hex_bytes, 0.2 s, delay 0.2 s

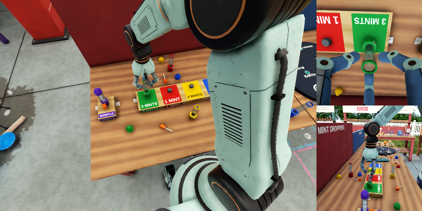R -61 540 409, 0 100 0, -96 0 27, 37, tips 0 -27 146, 23 13 146, -23 13 146. Base. Head -14 62. Camera 685, 0 88 47, 100 0 0

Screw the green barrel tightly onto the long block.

800800800805803CCEBD480082A8087E07EB80581C7EF808800800800800800
